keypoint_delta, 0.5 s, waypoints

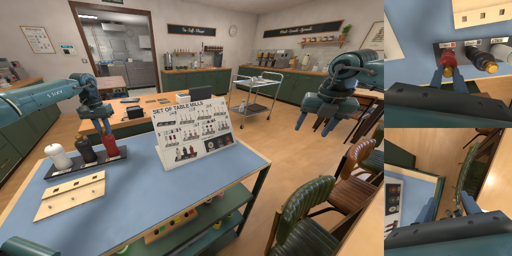R 413 231 381, 10 98 14, 83 0 -56, 62. L -386 301 481, 1 100 1, -99 1 -10, 24. Base. Camera 1311, 0 51 86, 100 0 0

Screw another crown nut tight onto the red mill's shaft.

R500500501500500500499499498 L500499500485501500515501503
